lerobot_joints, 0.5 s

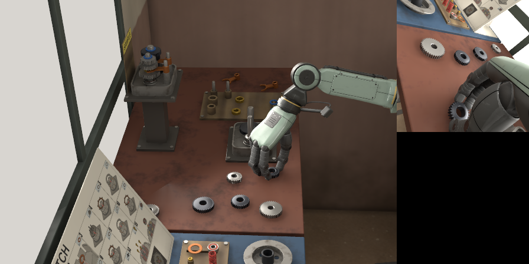R joints -19 -9 111 25 -74 -43, 419 217 19, 0 0 -100, 49 87 0, 28, tips 20 32 148, 31 79 150, 8 79 149, -13 49 72. Torso joints 757. Base. Camera -75 1550 1079, 39 -74 -55, -90 -44 -5
{"j1.pos": -18.7, "j2.pos": -9.4, "j3.pos": 111.4, "j4.pos": 24.8, "j5.pos": -74.2, "j6.pos": -42.6, "grip.pos": 24, "thumb_x.pos": 19.9, "thumb_y.pos": 31.7, "thumb_z.pos": 148.4, "index_x.pos": 30.5, "index_y.pos": 78.8, "index_z.pos": 150.2, "middle_x.pos": 8.3, "middle_y.pos": 78.7, "middle_z.pos": 149.4, "ring_x.pos": -13.5, "ring_y.pos": 49.1, "ring_z.pos": 72.5, "t1.pos": 757.3, "forward.pos": 0.0, "left.pos": 0.0, "turn_left.pos": 0.0}

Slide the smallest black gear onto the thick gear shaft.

{"j1.pos": -16.4, "j2.pos": -6.6, "j3.pos": 120.4, "j4.pos": 25.0, "j5.pos": -85.8, "j6.pos": -39.6, "grip.pos": 11, "thumb_x.pos": 20.1, "thumb_y.pos": 45.9, "thumb_z.pos": 145.2, "index_x.pos": 29.5, "index_y.pos": 72.0, "index_z.pos": 148.3, "middle_x.pos": 7.4, "middle_y.pos": 71.6, "middle_z.pos": 147.4, "ring_x.pos": -13.5, "ring_y.pos": 50.8, "ring_z.pos": 67.5, "t1.pos": 757.3, "forward.pos": 0.2, "left.pos": 0.0, "turn_left.pos": 0.0}
